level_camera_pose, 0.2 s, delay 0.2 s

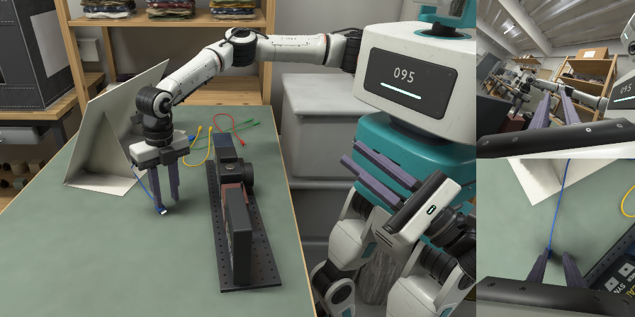R -179 522 689, 0 100 0, 78 0 62, 36. L 214 307 539, -70 -39 60, 70 -56 45, 26. Base. Camera 549, 0 51 86, 100 -1 0
R455630422500600500578500562036 L554577385430461560570444545026 B500500500

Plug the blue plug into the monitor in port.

R452627419500600500578500562036
